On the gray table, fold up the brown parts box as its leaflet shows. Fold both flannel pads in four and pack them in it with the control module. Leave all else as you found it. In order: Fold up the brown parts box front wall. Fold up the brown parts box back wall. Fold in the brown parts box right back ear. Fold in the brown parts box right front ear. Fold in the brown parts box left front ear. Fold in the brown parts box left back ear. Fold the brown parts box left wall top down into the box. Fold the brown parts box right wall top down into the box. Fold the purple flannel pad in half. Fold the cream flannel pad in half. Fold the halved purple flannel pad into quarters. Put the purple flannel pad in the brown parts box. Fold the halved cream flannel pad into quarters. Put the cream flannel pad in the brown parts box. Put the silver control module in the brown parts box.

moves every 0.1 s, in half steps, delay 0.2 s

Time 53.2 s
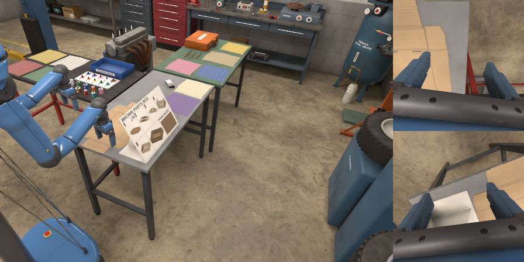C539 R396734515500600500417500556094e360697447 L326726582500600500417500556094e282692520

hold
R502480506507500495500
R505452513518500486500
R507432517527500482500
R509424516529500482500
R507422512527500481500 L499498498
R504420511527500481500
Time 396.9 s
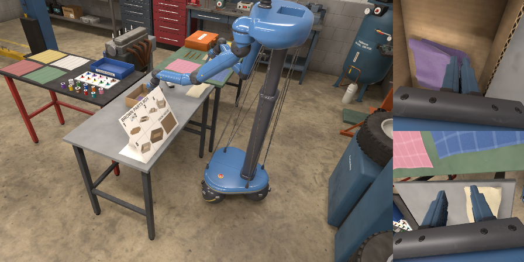C539 R542734776462591517583542463041e610720713 L430766678474596511588528461007e515694637

L500510500
L500508500
L500504500
hold
hold
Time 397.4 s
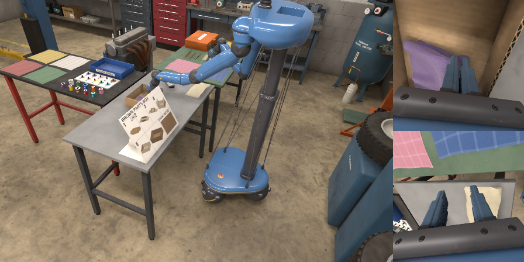C539 R542734776462591517583542463041e610720713 L430769679475596511588527461007e514693637

L502482499
L502462499501500502505
L502440499
L505426502501502502508
L516434507499506503500
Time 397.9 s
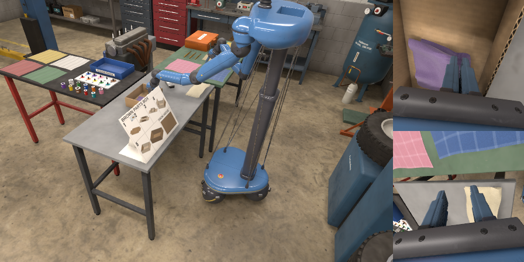C539 R542734776462591517583542463041e610720713 L430765678474596511588528461007e516695636

L525452509497512503513
L526460511496516501500
L529462512496516500505
L542476518494522500500
L555490523492528501505
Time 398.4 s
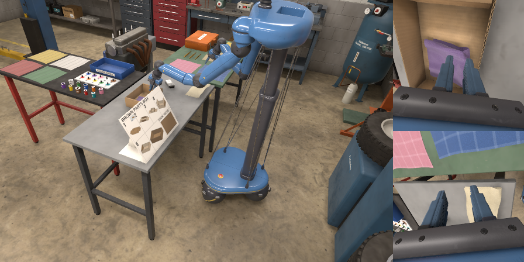C539 R542734776462591517583542463041e610720713 L434749680473595512583530454020e521699636

L561494527491530499500
L562496527491530499504
L564496526489530500500
L562496527489530500506
L561496527491530499500
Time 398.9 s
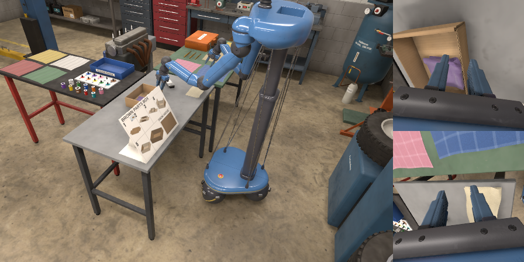C539 R542734776462591517583542463041e610720713 L449745686475596512569526432034e529704637

L561496527493530499504
L564502530493530499500
L566510536493530499504
L568512540493530499500
L566512540493528499505
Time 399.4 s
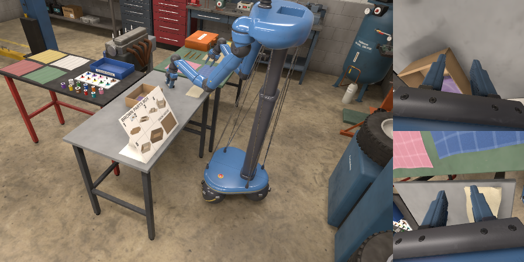C539 R542734776462591517583542463041e610720713 L466744694478597510546519413044e538708638

L565512539493528499500
L565512539493530499504
L568510540492530497500
L568512540492528497505
L566512540493528499500
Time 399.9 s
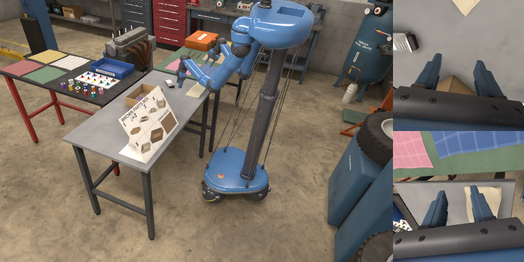C539 R542734776462591517583542463041e610720713 L485748705482598509520512403057e545710641

L565512539495528498504
L564518541494530496500
L560524543493530494504
L559524545495530493500
L559524545495530493504
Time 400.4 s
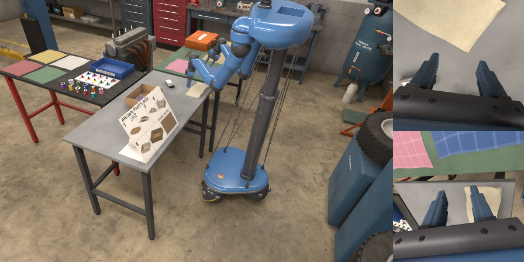C539 R542734776462591517583542463041e610720713 L503752716486599506492505400066e551710645

L561526544493530494500
L558526543493528494500
L545538536495520493500
L530548527496512491500
L514544514498506490500
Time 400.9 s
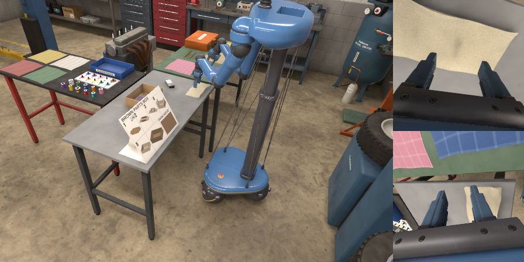C539 R542734776462591517583542463041e610720713 L520759729493600502464500407074e554706653

L503534503499502492500
L500524500
L500516500
L502510499
L500508500
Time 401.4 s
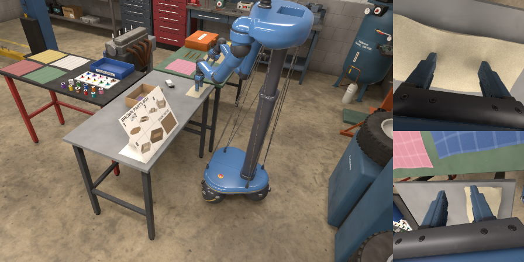C539 R542734776462591517583542463041e610720713 L524769732500600500459500409074e553703658

L500506500
L499504498
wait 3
L500506500500500500494
hold
hold
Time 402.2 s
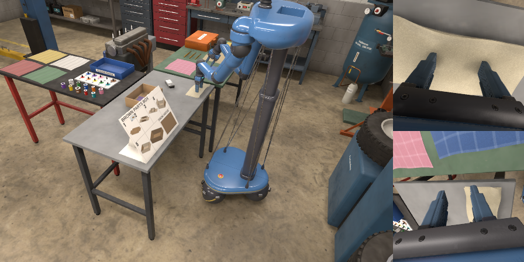C539 R542734776461591517583542463041e610720713 L524772733500600500459500409074e553703659

hold
hold
hold
L501506497500498500495
hold
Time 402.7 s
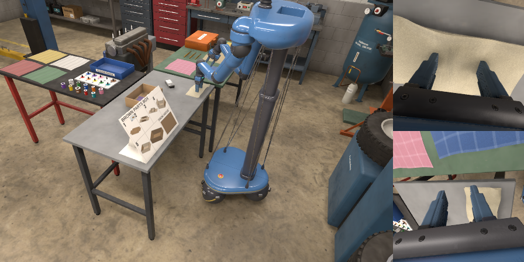C539 R542734776461591517583542463041e610720713 L524772733500600500459500409069e553703659

hold
hold
L501506497500500500495
hold
hold
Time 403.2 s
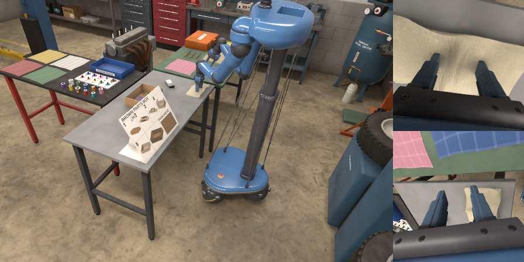C539 R542734776461591517583542463041e610720713 L524772733500600500459500409059e553703659

L499506498499500498500
L499506498499500498494
hold
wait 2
L501506497500500500495
hold
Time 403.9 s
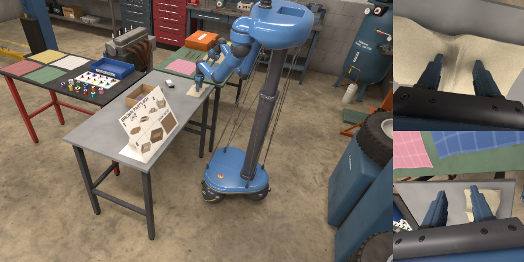C539 R542734776461591517583542463041e610720713 L524772733500600500459500409053e553702659

hold
hold
L502506499500500500495
hold
hold
hold
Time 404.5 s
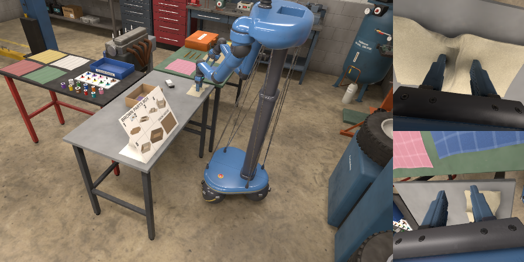C539 R542734776461591517583542463041e610720713 L524772733500600500459500409044e553703659

L501506497499500498495
hold
L501506497500500500500
hold
L501506497500500500494
hold
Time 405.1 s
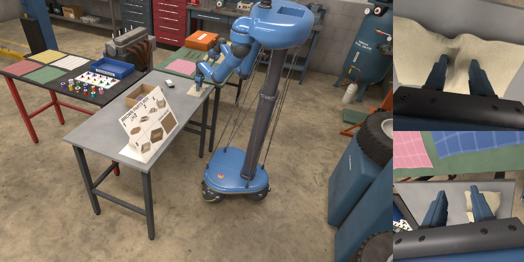C539 R542734776461591517583542463041e610720713 L524772733500600500459500409039e553703659

hold
hold
L499506498499500498495
hold
L501506497500500500500
hold
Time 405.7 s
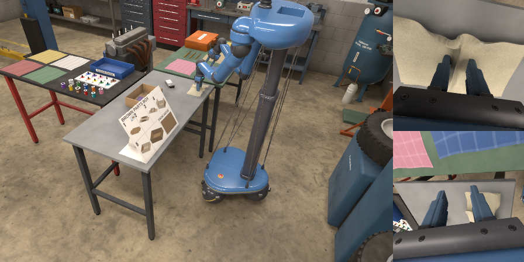C539 R542734776461591517583542463041e610720713 L524772733500600500459500409030e553703659

L502506499500500500494
hold
hold
hold
L499506498500500500494
hold
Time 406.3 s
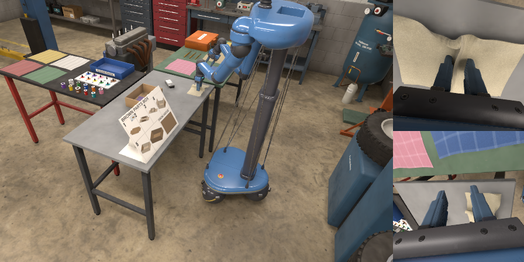C539 R542734776462591517583542463041e610720713 L524772733500600500459500409024e553703659

hold
hold
L501506497499500498495
hold
hold
hold
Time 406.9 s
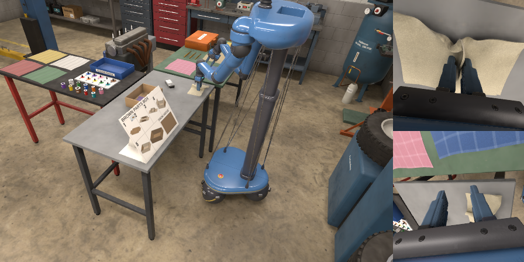C539 R542734776461591517583542463041e610720713 L524772733500600501459501409015e553703659

L501504497500500500495
hold
hold
hold
L499504498498500501496
hold
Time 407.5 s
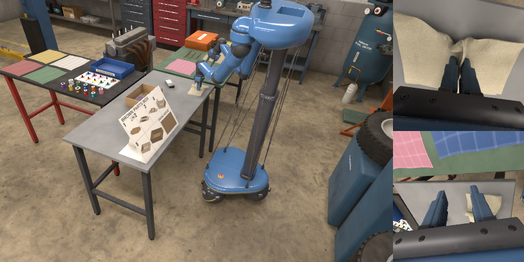C539 R542734776462591517583542463041e610720713 L524772733500600501459501409010e553703658

hold
hold
hold
L501502497
hold
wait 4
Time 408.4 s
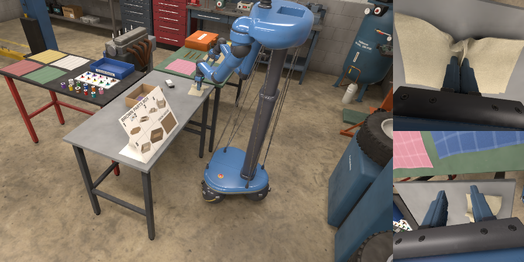C539 R542734776462591517583542463041e610720713 L524772733500600500459500409006e553703659

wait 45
L499500498
hold
hold
L500498500
L500496500
L500494500
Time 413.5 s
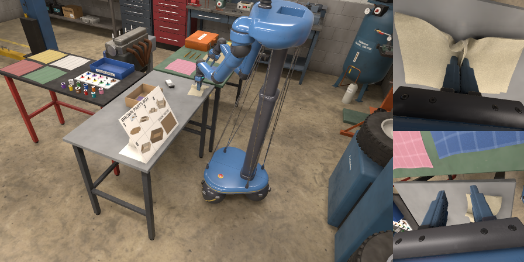C539 R542734776462591517583542463041e610720713 L524771733500600500459500409006e553703659

L502494499
L502494499
L500492500
L500490500
L500490500
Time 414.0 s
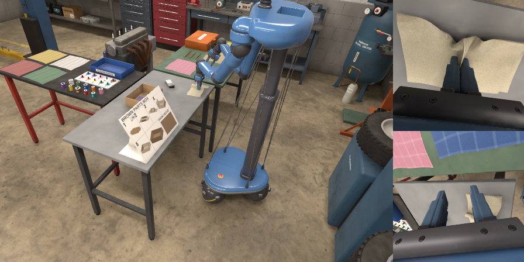C539 R542734776462591517583542463041e610720713 L524770732500600500459500409006e553703658

L499492498
L499492498
L500490500
L500492500
hold
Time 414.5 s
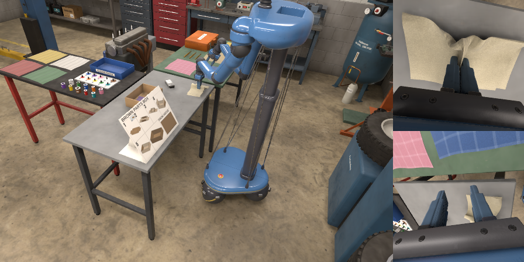C539 R542734776462591517583542463041e610720713 L524768732500600500459500409006e553703658

hold
L500494500
L500490500
L500488500
L502486499
L502484499
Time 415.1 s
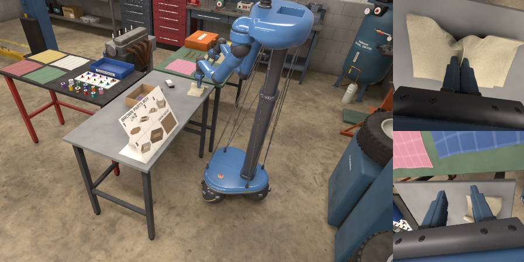C539 R542734776462591517583542463041e610720713 L524766732500600500459500409006e553703658

L500484500
L500484500
L500482500
hold
hold
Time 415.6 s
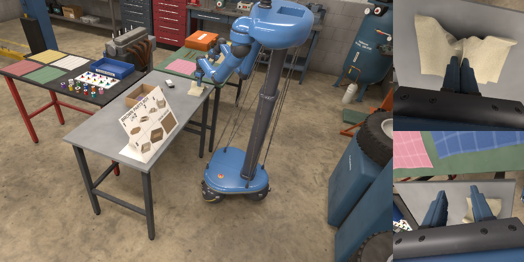C539 R542734776462591517583542463041e610720713 L524762732500600500459500409006e553703658

hold
hold
L500492500502500506500
L498484501506500510500
L498484501507500512500
L498484501505500513500
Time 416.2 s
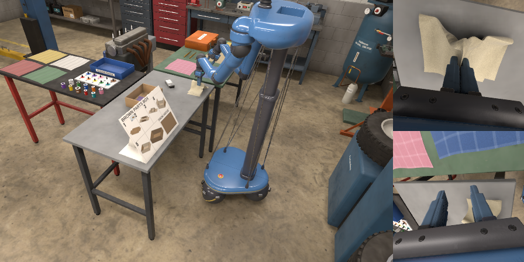C539 R542734776462591517583542463041e610720713 L524760733498600501459500409006e554704657

L498484501505500513500
L498486501505500513500
L498488501504500511500
L498486501504500511500
L500490500503500507500
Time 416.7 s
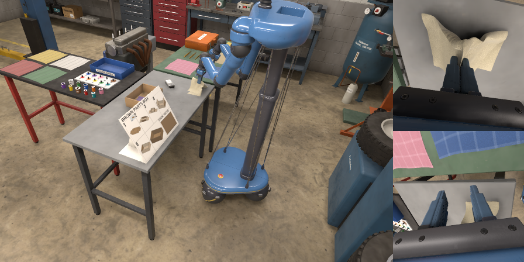C539 R542734776462591517583542463041e610720713 L523756733486599506459500409006e557707654

hold
L500500500
hold
hold
hold
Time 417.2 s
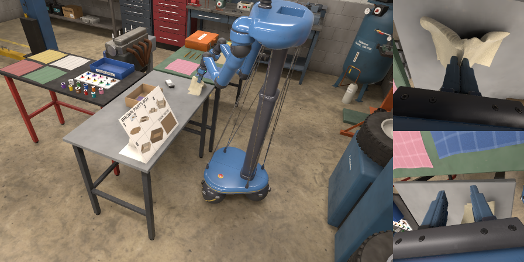C539 R542734776462591517583542463041e610720713 L523754733481598509459500409006e558708653

hold
R489516483490498496495 L499506498506500498500
R478532468477496492489 L499512498512500493500
R474538463473496492500 L499514496514502492500
R472536462475496491484 L499512498512502493500
R474536461475496491500 L501512497512502493500
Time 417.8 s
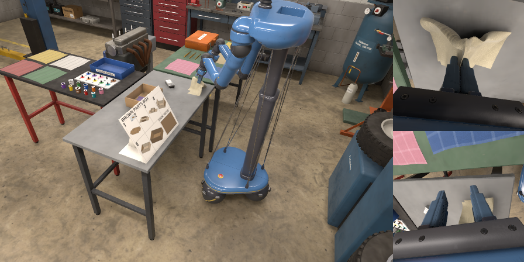C539 R539738772464593509584536461041e608720715 L523755733484598513459505409006e558709650

R474536463473494492496 L501510497514502492500
R475538460475496491500 L501510497514502492500
R475538458477496492495 L499510498514502492500
R477540458478496494500 L499512498512502493500
R475540458479496496496 L499512498512500493500
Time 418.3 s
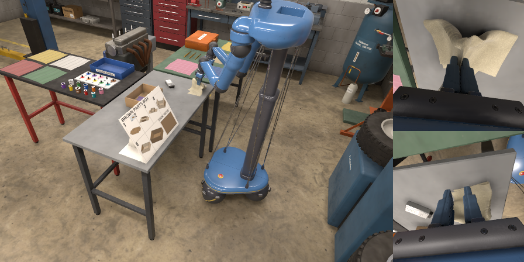C539 R532748762473595484589518457021e603719719 L523758732491596525458519411006e558712644

R475540458481496495500 L501512497514500492500
R478536461483498494500 L501510497513502495500
R486520476488498496500 L499506498507502497500
R497506493
hold
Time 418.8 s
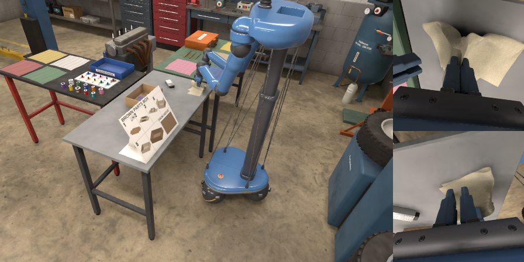C539 R525760750479591465591505458012e598718721 L523762732498593537459533415006e558715638

hold
hold
hold
hold
R497516486499500496500
R493532473497498493500
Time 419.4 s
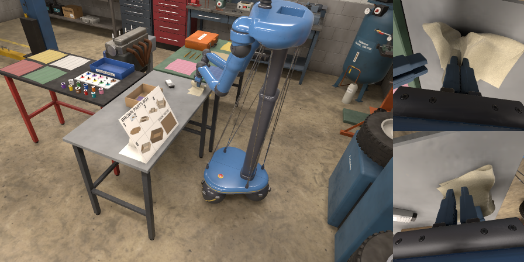C539 R525761749480591463591503459012e598718721 L523762732498592538459534415006e558715637

R490534470
R490528474
R494522479
R496516484
R496510491
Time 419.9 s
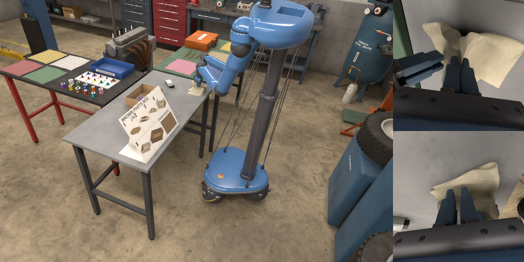C539 R522767744483591462591500460012e597718720 L523762732498592538459534415006e558715637

R498508494
R499506498
R500506500
hold
L500500500
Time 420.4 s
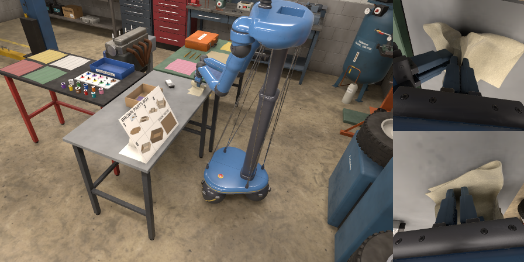C539 R522770741483591462591500460012e598718719 L523762732498592538459534415006e558715637

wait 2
R503506507500506500500 L501502504497500499500
R506506515500510500500 L503504507
R507504519500510500500 L504504511497500497500
R508504520499510498500 L504506511495500498500
R508506520499510498500 L504506511495500498500
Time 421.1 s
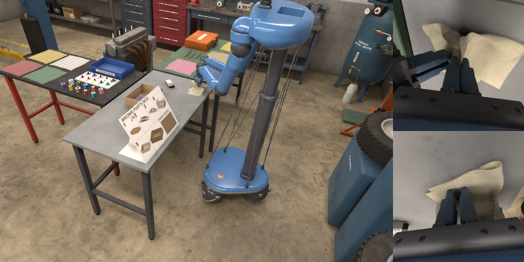C539 R522770743481591462590500456012e598718719 L523762732499593537459533415006e558714638

R508506520500510500500 L504506511495500498500
R509506518500510500500 L504508509
R509506518500512500500 L504508509496500500500
R508506520499512498500 L504508509495500498500
R508506520501510497500 L504508511495502498500
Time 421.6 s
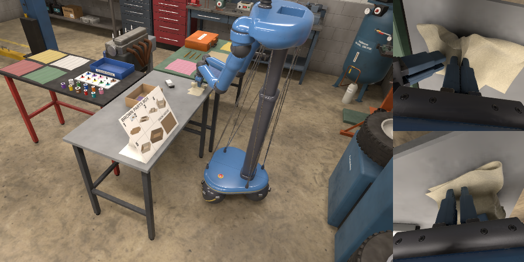C539 R524770748478591464585500448012e600718719 L525764735501594533460531414006e557713643

R508506520502510499500 L506510510495502498500
R509506518500510500500 L504508511496500500500
R509506518499510498500 L504508509496500500500
R508506520499512498500 L506510510497500497500
R508506520500512500500 L504510511497500497500
